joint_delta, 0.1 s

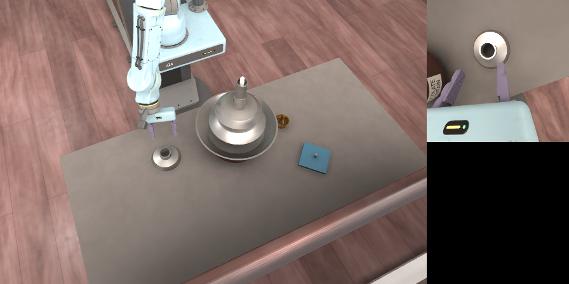R joints 13 36 -18 123 -54 -21 -122, 529 -216 99, 49 -14 -86, -27 -96 0, 62. Torso joints 448. Base. Camera 1092 -260 991, -45 21 -87, 41 91 1

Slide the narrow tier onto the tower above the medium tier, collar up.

R490523489489526493493500
